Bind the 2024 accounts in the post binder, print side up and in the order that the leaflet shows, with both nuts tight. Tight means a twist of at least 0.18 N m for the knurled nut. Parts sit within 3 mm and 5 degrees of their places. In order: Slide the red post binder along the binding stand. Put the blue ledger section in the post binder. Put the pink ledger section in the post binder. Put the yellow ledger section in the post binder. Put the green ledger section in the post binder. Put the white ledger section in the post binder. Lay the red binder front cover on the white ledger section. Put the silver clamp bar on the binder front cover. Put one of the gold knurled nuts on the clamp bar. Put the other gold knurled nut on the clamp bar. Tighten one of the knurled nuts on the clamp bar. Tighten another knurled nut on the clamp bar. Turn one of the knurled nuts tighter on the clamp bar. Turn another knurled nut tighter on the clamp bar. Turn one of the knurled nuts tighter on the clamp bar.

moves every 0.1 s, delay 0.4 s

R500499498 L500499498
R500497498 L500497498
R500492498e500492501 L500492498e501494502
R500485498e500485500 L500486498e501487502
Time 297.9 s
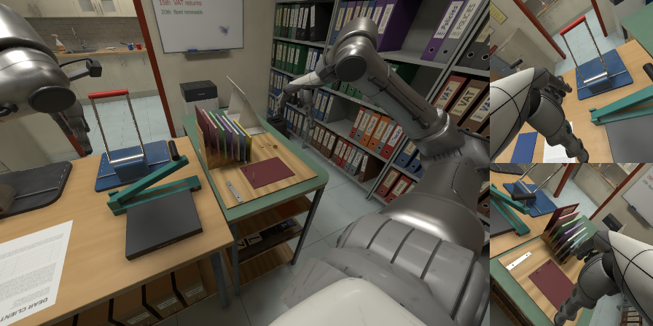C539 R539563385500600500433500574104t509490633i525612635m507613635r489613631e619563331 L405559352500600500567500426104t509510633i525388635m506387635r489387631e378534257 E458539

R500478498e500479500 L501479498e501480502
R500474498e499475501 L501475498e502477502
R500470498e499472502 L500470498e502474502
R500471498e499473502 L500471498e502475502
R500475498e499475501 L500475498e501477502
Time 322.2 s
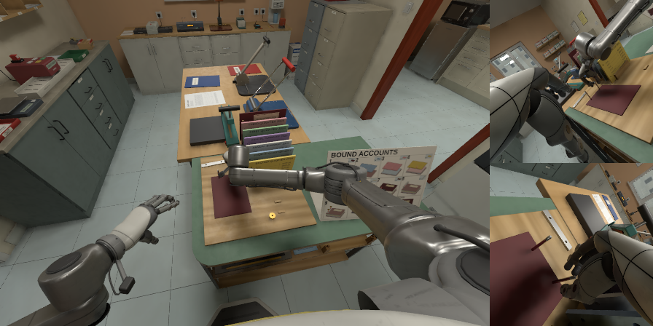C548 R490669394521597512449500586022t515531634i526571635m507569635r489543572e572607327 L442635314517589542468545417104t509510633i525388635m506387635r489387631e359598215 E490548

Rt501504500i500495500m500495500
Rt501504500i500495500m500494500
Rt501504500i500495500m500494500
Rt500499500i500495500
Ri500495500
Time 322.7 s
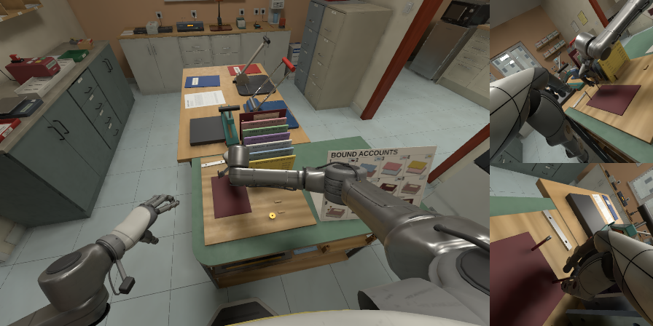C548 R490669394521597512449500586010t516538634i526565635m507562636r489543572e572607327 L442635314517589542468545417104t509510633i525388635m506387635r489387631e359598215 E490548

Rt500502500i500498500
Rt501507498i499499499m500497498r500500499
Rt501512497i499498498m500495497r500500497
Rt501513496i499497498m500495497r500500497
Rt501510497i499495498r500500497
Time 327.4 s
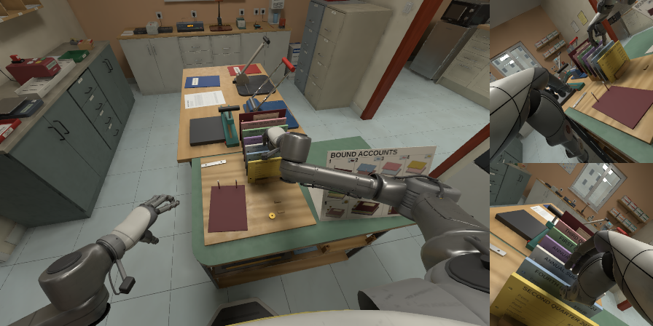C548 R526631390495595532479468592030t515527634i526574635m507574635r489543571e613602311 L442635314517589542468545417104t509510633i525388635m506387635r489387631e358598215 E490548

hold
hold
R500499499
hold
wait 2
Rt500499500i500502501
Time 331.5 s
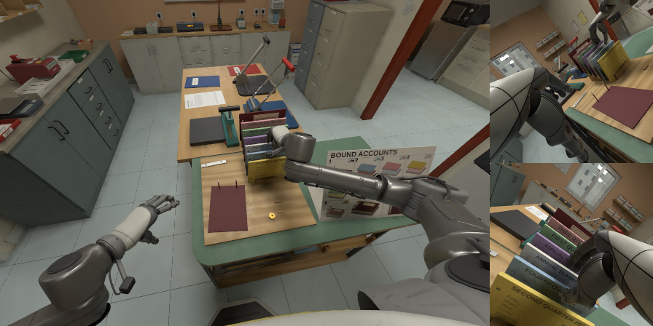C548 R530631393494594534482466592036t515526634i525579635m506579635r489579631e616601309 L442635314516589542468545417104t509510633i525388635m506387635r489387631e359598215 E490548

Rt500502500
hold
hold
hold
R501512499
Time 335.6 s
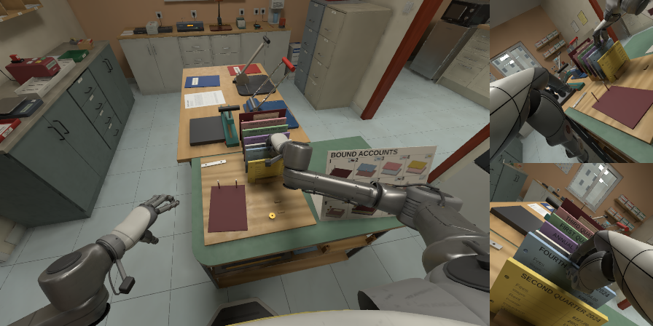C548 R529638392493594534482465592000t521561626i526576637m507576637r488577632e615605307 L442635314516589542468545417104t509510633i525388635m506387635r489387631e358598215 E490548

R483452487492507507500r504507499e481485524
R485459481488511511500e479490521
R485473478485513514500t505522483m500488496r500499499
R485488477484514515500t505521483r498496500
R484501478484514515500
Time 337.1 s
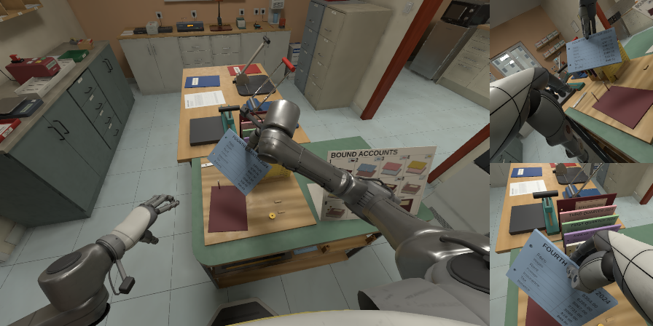C548 R504614368449586495535526590000t521563624i526580637m507576637r487573632e589613317 L442635314517589542468545417104t509510633i525388635m506387635r489387631e359598215 E490548

R495532485484514515500
R497532487484514515500
R499532488484514514500
R502532489485514514500e496519463
R505531491485514515500e497516463
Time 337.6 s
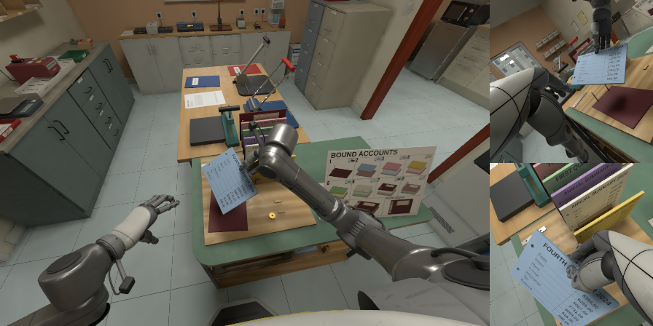C548 R497632359424564488543563565000t521563624i525580638m507575637r488572631e583629301 L442635314517589542468545417104t509510633i525388635m506387635r489387631e359598215 E490548

R508530493485514515500e496514464
R509527495486513514500e495511469
R507516497491509509500
R504505498
hold
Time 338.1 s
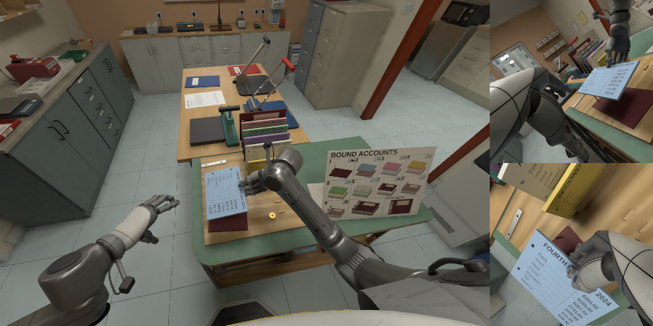C548 R497648354408538495534588532000t521563624i525580638m507575637r489572631e580640281 L442635314517589542468545417104t509510633i525388635m506387635r489387631e359598215 E490548

hold
R501508498505499499500
R501516496509498498500
R501516496507499498500
R502510497
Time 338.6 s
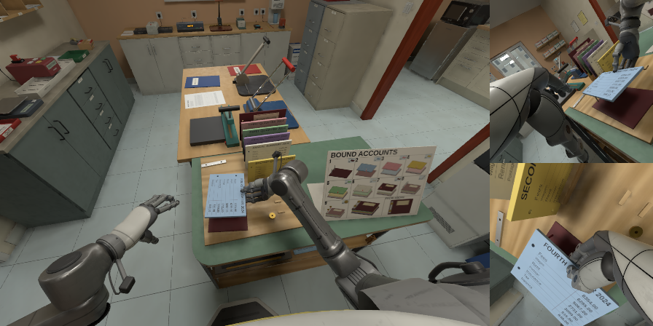C548 R499654354404528501528594519000t522563624i525580638m507575637r489572631e579643272 L442635314517589542468545417104t509510633i525388635m506387635r489387631e359598215 E490548

R501507499
R501507500
R501507499
R501506499
hold
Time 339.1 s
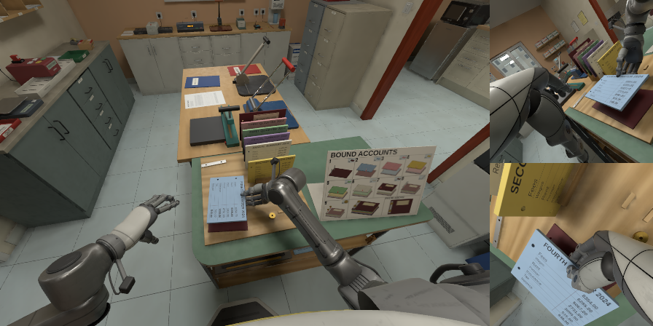C548 R499660353405530502530591527000t522563624i525580638m507575637r489572631e579644268 L442635314517589542468545417104t509510633i525388635m506387635r489387631e359598215 E490548

R501500499
hold
hold
hold
hold
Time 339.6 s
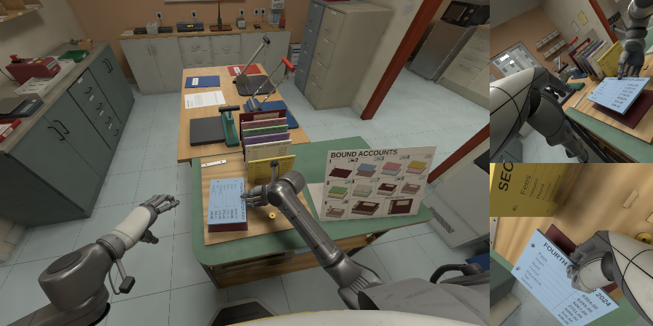C548 R499664353405530502530591527000t522563624i525580638m507575637r489572631e579644267 L442635314517589542468545417104t509510633i525388635m506387635r489387631e359598215 E490548

R502499499
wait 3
R501504499501500499500
R501509499501500498500
R500512499500500497500
R500511499500500497500
R500509499501500498500
R500508499501500499500
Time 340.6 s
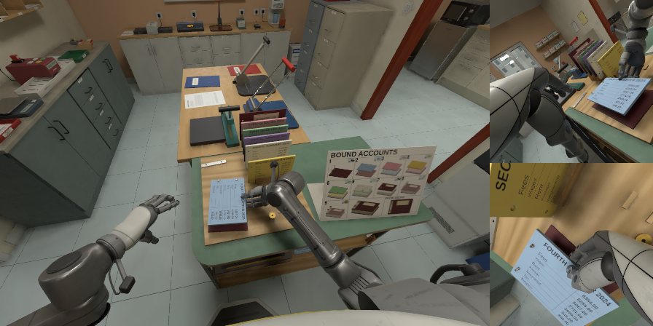C548 R499665353405532503531591528000t522563624i525580638m507575637r489572631e579644267 L442635314517589542468545417104t509510633i525388635m506387635r489387631e359598215 E490548

hold
R501500499
hold
hold
R501499499500500500500t497485508i500506499m500505500r500508500
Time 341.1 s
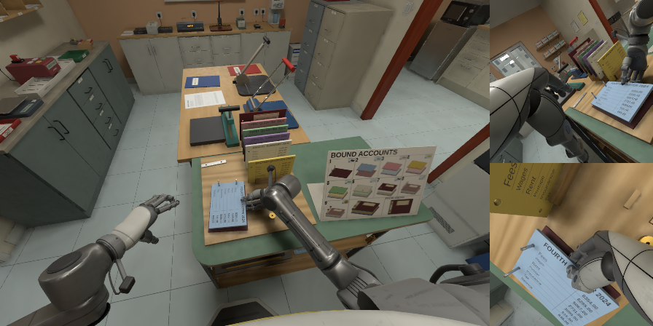C548 R498671353407536502535589528000t522563624i525580638m507575637r489572631e578645266 L442635314517589542468545417104t509510633i525388635m506387635r489387631e359598215 E490548

Rt495476510i499506499m500507500
Rt494469511i499506499m500509500r500508499
Rt497487504i499501498m500509500r500509500
Rt501507498i500496499m500507501r500510500
Rt503515495i500495499m501505501r500510501
Rt503513496i501491500m501502502r500508502
Ri501489499m501499502r499506502
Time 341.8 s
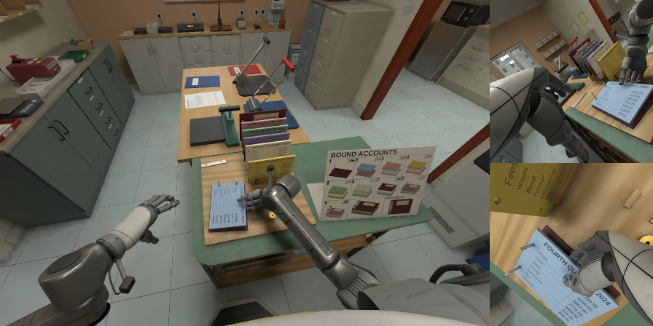C548 R498671353407536503535589529024t517542634i525586637m507579636r489577630e578645267 L442635314517589542468545417104t509510633i525388635m506387635r489387631e359598216 E490548

Rt501504499i501489499m500497502r499504502
Ri500490498m499495500r498503502
Rt500501499i499493499m499496499
Rt500502498i499497499m500500498r498505501
R502501499500500499500t500500498i498500499r498506500
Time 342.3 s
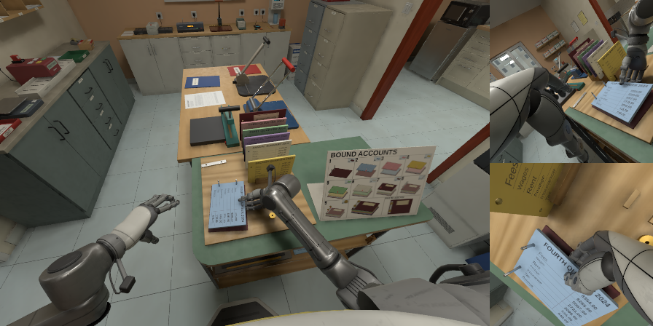C548 R498670353407536502535589528012t519552630i525580636m508580638r489579631e578645267 L442635314517589542468545417104t509510633i525388635m506387635r489387631e359598216 E490548

R506500499501500492500t500501498i498503500r499507499
R512499499501500485500t501503497i498505500m500501500r500506498
R518492500501500485500t500501500i499505500m500502500r502504498
R521484501502500490500t500500501i501503500m500501500r503499499
R521472502504496492500t499498502i502499500r501496500e517492516
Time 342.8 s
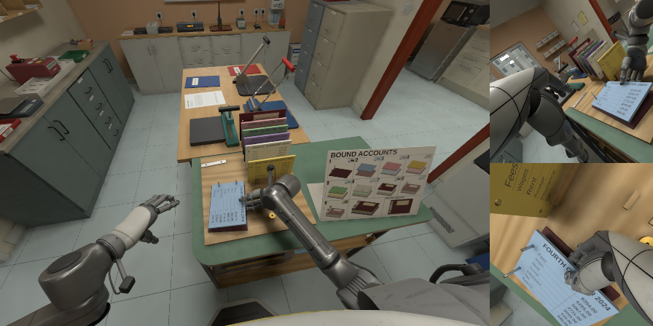C548 R499671353407537502536589528008t520554629i525578635m507577637r488578632e578645267 L442635314517589542468545417104t509510633i525388635m506387635r489387631e359598215 E490548

R521462505507491491500t499495503i502497500m499501499r500496501e522488524
R519457512511487489500t499494504e522483532
R517457518513484487500t499495503i500498500
R515458525514483486500t499497502
R513458531514482486500
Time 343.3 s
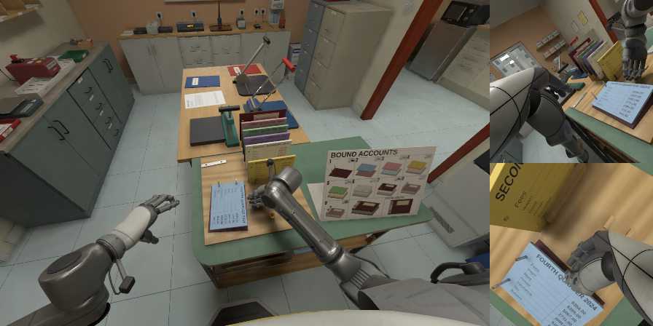C548 R507667353416555503553579530011t520554628i524584635m508579637r489583630e582642272 L442635314517589542468545417104t509510633i525388635m506387635r489387631e359598215 E490548

R511458536514483486500t500499501m500501500
R510460538514483486500
R508462541514483486500
R507463543515484486500e509462540
R506465544515484486500
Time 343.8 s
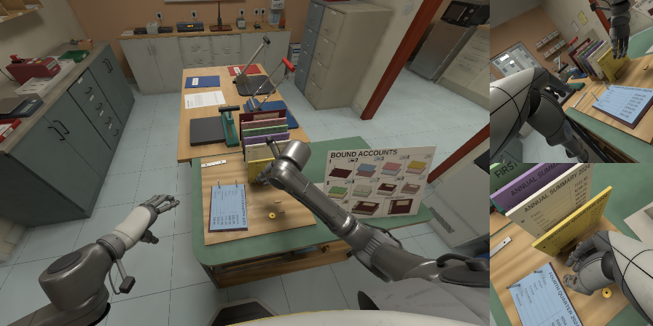C548 R516646362431573497557556560016t518548632i525580635m507580636r489580631e592631292 L442635314517589542468545417104t509510633i525388635m506387635r489387631e359598215 E490548

R505468544515483486500
R504472544515483487500
R504475543515484487500
R503480542515484486500
R502485539515484486500
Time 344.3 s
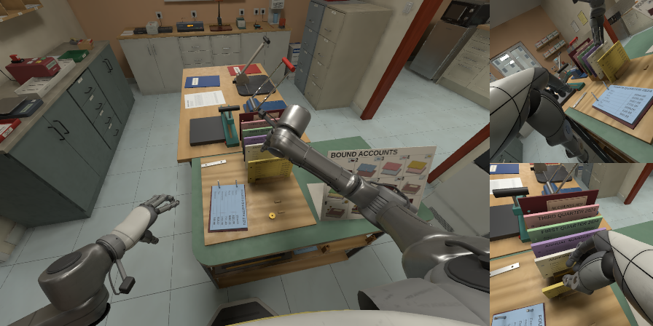C548 R521625387456590501543520588017t518547633i525580635m507580636r489580631e597612314 L442635314516589542468545417104t509510633i525388635m506387635r489387631e359598215 E490548

R502492536515483487500e502482510
R501500532515483487500e502488506
R501510525515484487500e502496501
R500518518514485488500
R500523509509490493500
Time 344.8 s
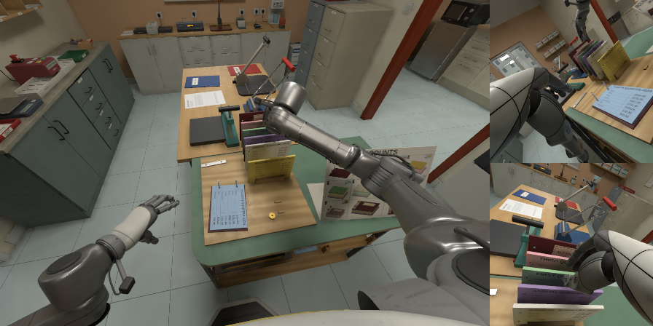C548 R524614410479597515514488598017t518547633i525580635m507580636r489580631e597597325 L442635314516589542468545417104t509510633i525388635m506387635r489387631e359598215 E490548

R500524501504496498500
R500520498
R500515498
R501512499
R500511499
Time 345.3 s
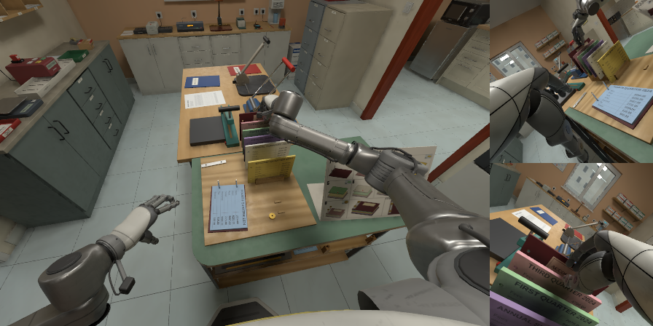C548 R525619424494594533483467593017t518547633i525580635m507581636r489580631e598595326 L442635314516589542468545417104t509510633i525388635m506387635r489387631e359598215 E490548

hold
R501502498t500499500
hold
Rt500498499
Rt500502498i500492500m500493499r500495500
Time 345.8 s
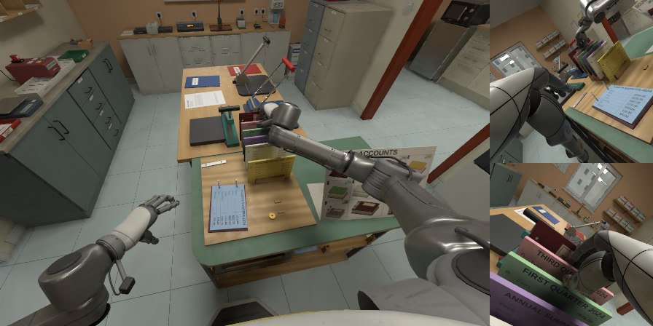C548 R524627424494594534483466592017t518547633i525580635m507580636r489580631e597600324 L442635314517589542468545417104t509510633i525388635m506387635r489387631e359598215 E490548

Rt503516492i501494501m500491500
Rt506527485i501494501m500492500
Rt505525485i500493500m500496500r500498500
Rt506525482m500492498r499495500
Rt506525481i499490499m499488496r499491500
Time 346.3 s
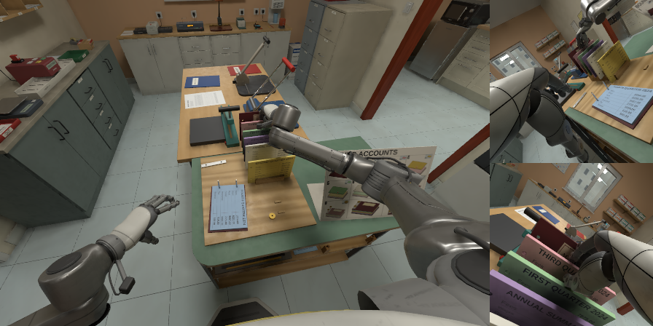C548 R525628424494594534483466592014t518548632i525578635m507579636r489579631e597600323 L442635314517589542468545417104t509510633i525388635m506387635r489387631e359598215 E490548

Rt506525479r499490499
Rr500488497
Rt506524480r500487497
Rr501487496
hold
hold
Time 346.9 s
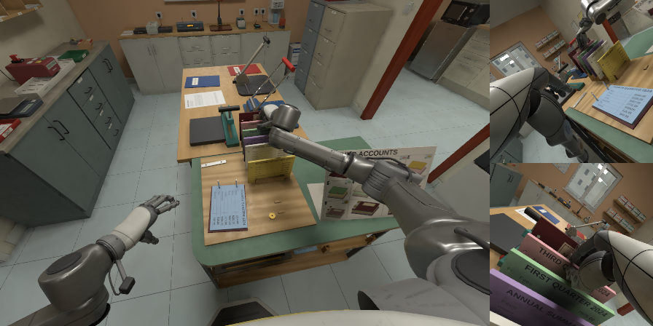C548 R525628424494594534482465592000t521561626i526577637m506576637r488577633e598600323 L442635314517589542468545417104t509510633i525388635m506387635r489387631e359598215 E490548

R500498499
hold
R499497499
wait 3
R500492498
R500485498
R498474498
R495465498e499482512
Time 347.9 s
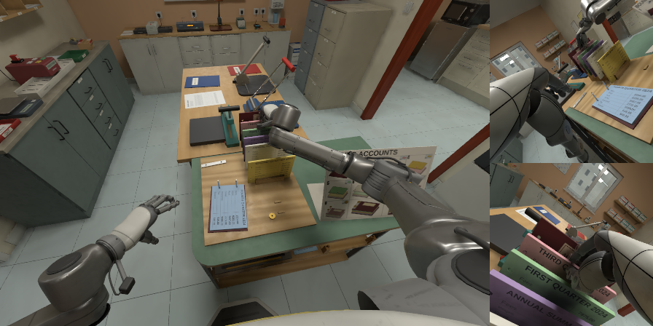C548 R524628424493594534482466592000t521561626i526576637m506576637r488577632e597600323 L442635314516589542468545417104t509510633i525388635m506387635r489387631e359598214 E490548

R489453496
R484448495
R481446494499501500500r500504500
R482446492498502501500r500507501
R485447485495504505500r500508501e488474516
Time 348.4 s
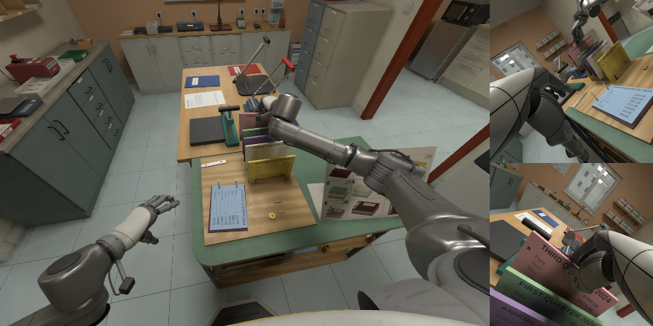C548 R523616424493594534482465592000t521562625i526579638m506575636r489572631e598595326 L442635314516589542468545417104t509510633i525388635m506387635r489387631e358598214 E490548

R489451478492507509500t505522482e489478513
R490467469488511512500m500488496r500498500e488488509
R490487463485513514500t505521483r500495499
R490505461484513515500
R491517462484513515500
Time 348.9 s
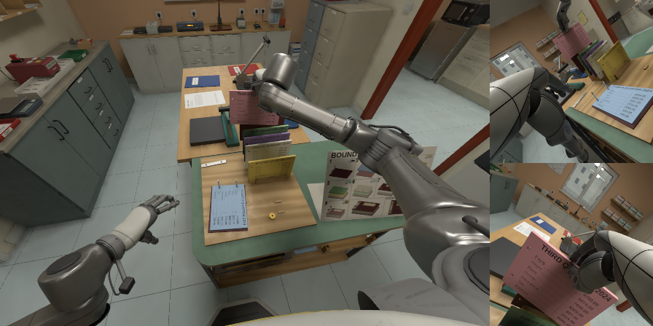C548 R513589418490595530488469594000t521563624i526579638m506576637r489579632e593583334 L442635314517589542468545417104t509510633i525388635m506387635r489387631e359598214 E490548

R493525463484514515500
R493530462483514515500
R494533462483514516500
R494536462484514516500
R494539463484514516500
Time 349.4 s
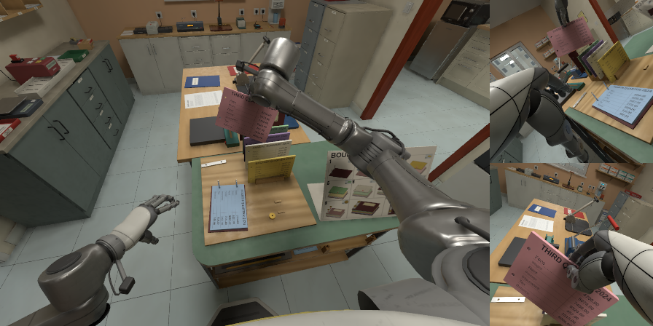C548 R508587401471595511513492599000t521563624i526579638m506576637r489576631e588586335 L442635314517589542468545417104t509510633i525388635m506387635r489387631e359598215 E490548

R495541464484513515500e496542469
R496543465483513515500e497541465
R496543466484514516500e496541460
R496543467484514516500
R497544468484513515500
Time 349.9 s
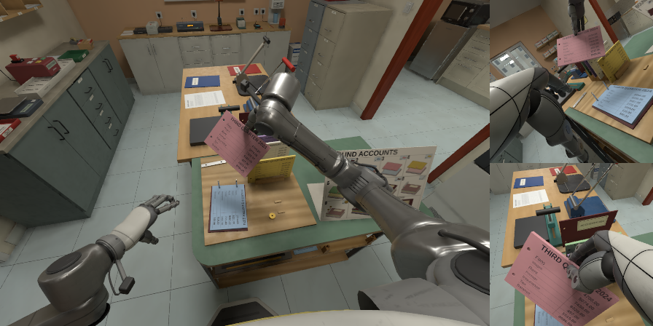C548 R502604381446584496535527590000t521563624i526579638m506576636r489576631e584607324 L442635314517589542468545417104t509510633i525388635m506387635r489387631e359598215 E490548

R498545470484513515500
R499544473484513516500
R500544475484514516500
R501542479485514515500
R504540486485514515500e495516455
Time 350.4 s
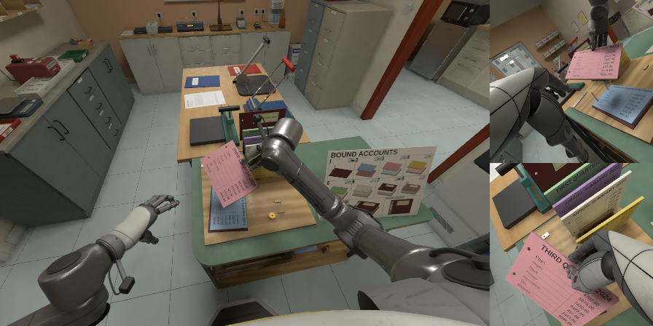C548 R499629362421560491542564564000t521563624i526579638m506576636r489576631e582629302 L442635314517589542468545417104t509510633i525388635m506387635r489387631e359598215 E490548

R506534493486513515500
R506520498491508510500
hold
hold
R500499499
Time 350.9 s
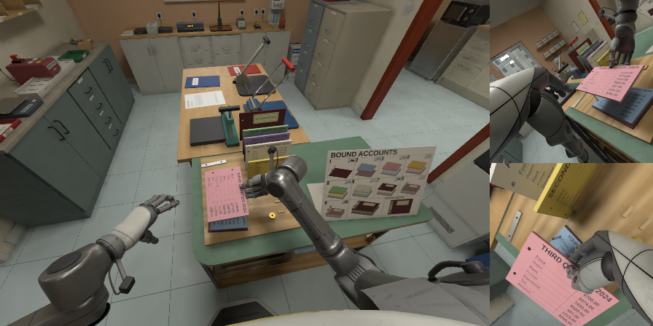C548 R498648353407536498533587536000t521563624i526579638m506576636r489576631e579643274 L442635314517589542468545417104t509510633i525388635m506387635r489387631e359598215 E490548

hold
hold
hold
R502499499
hold
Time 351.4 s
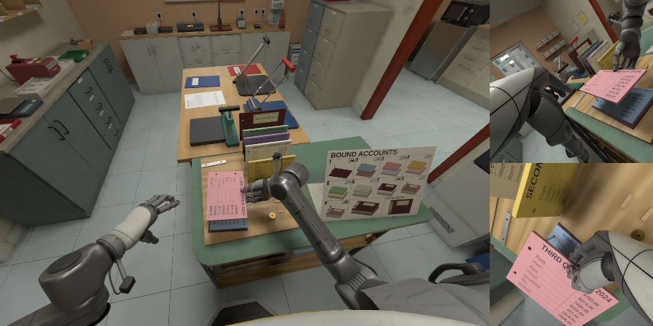C548 R499654353404528502528592526000t521563624i526579638m506576636r489576631e578644269 L442635314517589542468545417104t509510633i525388635m506387635r489387631e359598215 E490548

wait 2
R500509500496502498500
R500517500492503495500
R500515500494503496500
R501510500
R502507499
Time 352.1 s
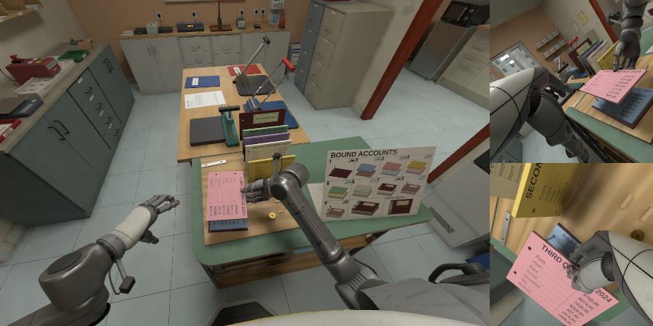C548 R499654353404529502528592526000t521563624i526579638m506576636r489576631e578644269 L442635314517589542468545417104t509510633i525388635m506387635r489387631e359598215 E490548

R502507499
R502507499
R501506499
hold
hold
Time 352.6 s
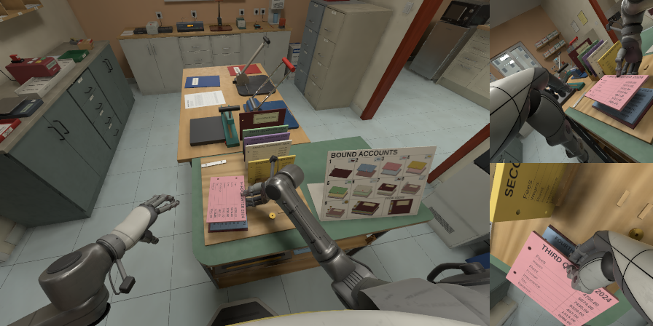C548 R499661353406534503534592518000t522563624i526579638m506576637r489576631e576644270 L442635314517589542468545417104t509510633i525388635m506387635r489387631e359598215 E490548

R501499499
hold
R501500499
R500505499499500497500
R499511499499499494500
R499513499499499494500r500497500
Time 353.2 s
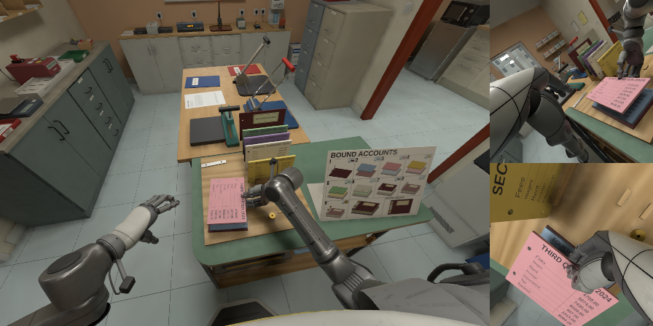C548 R499664353406534503534592519000t522563624i526579638m506576637r489576631e576645269 L442635314517589542468545417104t509510633i525388635m506387635r489387631e359598215 E490548

R500511499500500496500r500493499
R500507499r500489498
R500501499500500499500r501489498
Rr501490498
Rr501492497
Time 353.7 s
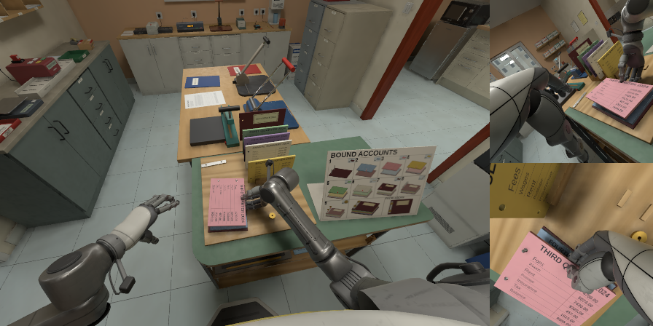C548 R498668353408539502539590518000t522563624i527579638m507577637r489579632e575645270 L442635314517589542468545417104t509510633i525388635m506387635r489387631e359598215 E490548

Rt499497502i499505499m500504500r500500499
Rt497484508i498506499m500506500r500505499
Rt495477510i497506499m500508500r500507499
R501501499t496479508i499504498m500510500r500509500
Rt500499500i500498499m500511501r500504501
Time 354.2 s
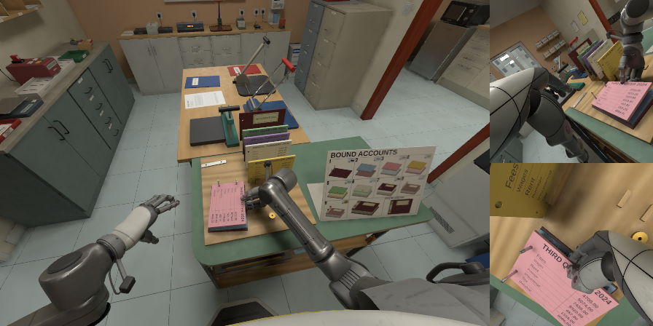C548 R498669353409542502542589518000t522563624i526580638m506575637r489573631e574644271 L442635314517589542468545417104t509510633i525388635m506387635r489387631e359598215 E490548

Rt502511496i501494499m500512502r500499501
Rt503513495r500496501
Rt502508497r500495501
Ri501497499m499510502r500498500
Rt500502499i501496499
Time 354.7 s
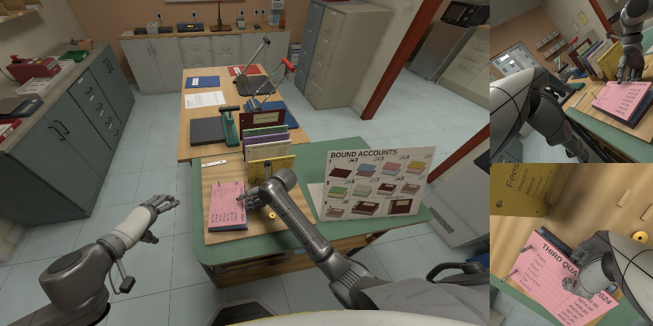C548 R498669354409542502542589518020t518544632i524585636m506577636r489581631e574645271 L442635314517589542468545417104t509510633i525388635m506387635r489387631e359598216 E490548

Ri501495499m499509502r500501500
Ri501494500
Ri500494500m499510502r500501500
Rm499511502
Ri498497500m500513502
R503502499500500497500t500501499i498499500
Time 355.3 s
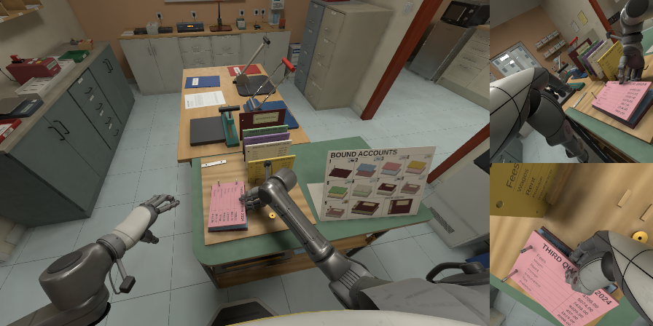C548 R498669354409542502542589518007t520556628i525581635m506577636r489577632e574644271 L442635314517589542468545417104t509510633i525388635m506387635r489387631e359598216 E490548

R508502500500500489500i498500500m500514502
R515500500501500485500t500500501i499501499
R519493500501500487500t500499501
R521484501502499490500i502500499m500504501
R518473502505494492500t499497502i502500500m500493499e516492517
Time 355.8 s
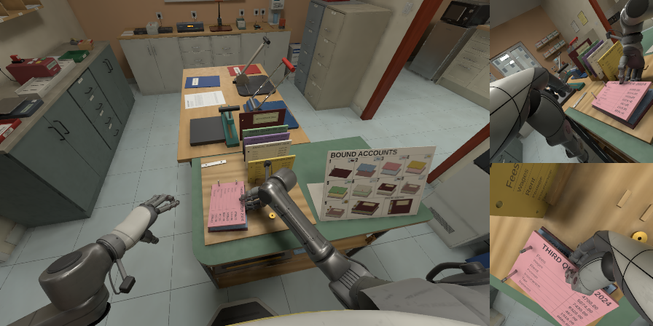C548 R498669354410543502543588518006t520556628i524579636m506577637r489578632e574644271 L442635314517589542468545417104t509510633i525388635m506387635r489387631e359598216 E490548

R515467503509488491500t499494503m500492498r500501500
R512469505512484489500t499493504
R511474507514482487500t499495503m500497498
R511476509514481487500t499496502
R511477511514481487500
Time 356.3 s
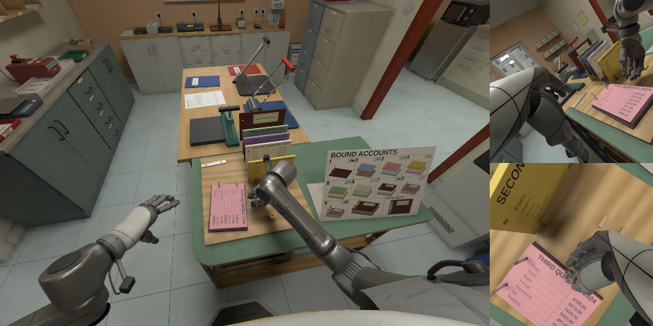C548 R507664354421562502561576523012t520555628i525581635m506586638r489578632e578642277 L442635314517589542468545417104t509510633i525388635m506387635r489387631e359598215 E490548

R512477513514482487500
R512478513514482487500
R512479514514481487500e523477522
R513480516514481487500e524475521
R513481517514482488500e523476518
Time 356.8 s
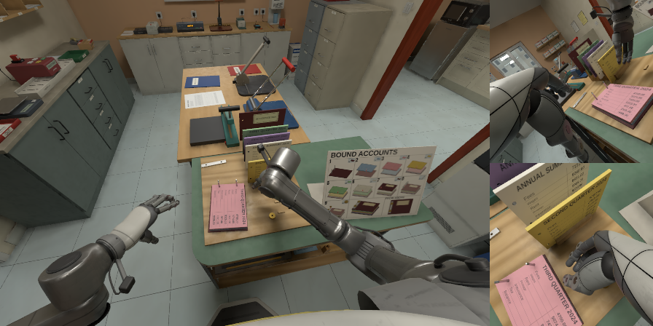C548 R514651358439579497562551559017t518547633i525580635m506580636r489579632e589634290 L442635314517589542468545417104t509510633i525388635m506387635r489387631e359598215 E490548

R513483518514482488500e522477514
R513485518514482487500e521477511
R513487519515482487500e521477509
R513489519515482488500
R513492518514482488500
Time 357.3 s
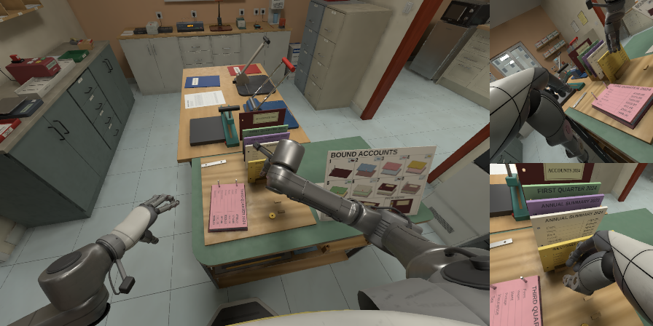C548 R520642366459591500548522585017t518547633i525580635m506580636r489579632e600622301 L442635314517589542468545417104t509510633i525388635m506387635r489387631e359598215 E490548

R512496517514482487500
R510502515515482487500
R507510512514482488500
R505518508512485490500
R502522503507491495500
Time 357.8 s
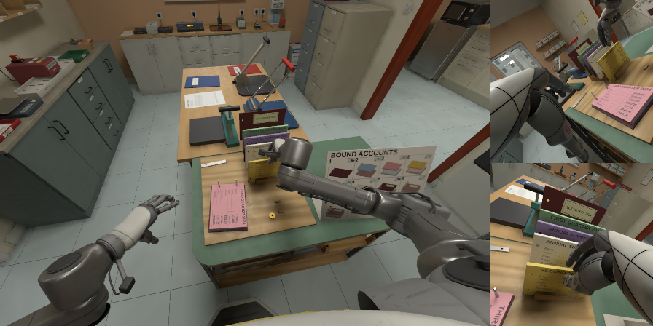C548 R528635378481597516515486598017t518547633i525580635m506580636r489579632e612610305 L442635314517589542468545417104t509510633i525388635m506387635r489387631e358598215 E490548

R500521500e500507493
R500518498e498506495
R501514499
R500512499
R501509499
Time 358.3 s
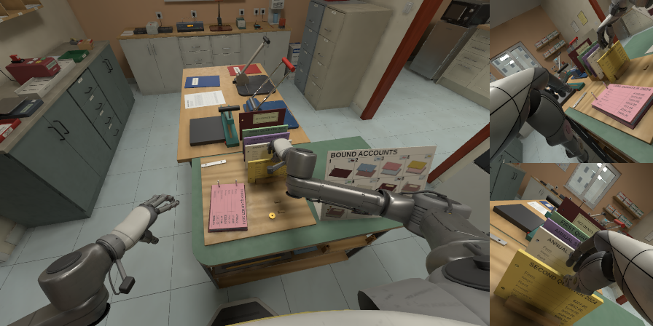C548 R532641385494594534483466592017t518547633i525580635m506580636r489579632e617607302 L442635314516589542468545417104t509510633i525388635m506387635r489387631e358598215 E490548

R500505498
hold
hold
hold
Rt504519490i500494501m500491500r500495499
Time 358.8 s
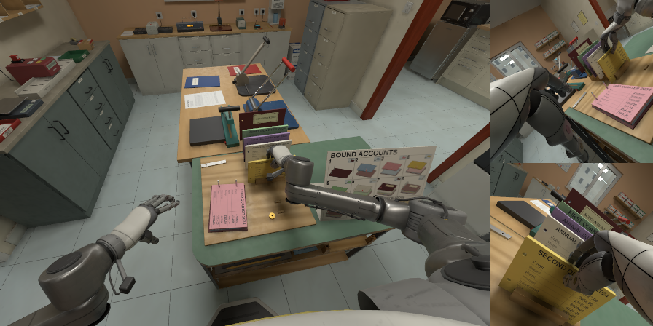C548 R532649385493594534483466592017t518547633i525580635m506580636r489579632e617610300 L442635314516589542468545417104t509510633i525388635m506387635r489387631e358598215 E490548

Ri501494501
Ri500494501
Rt504517489i500492500m501492498r499495500
Rt505523484m501490498r499492499
Rt506525481i499490499m500490497r499490499
Rt506525480r500489498
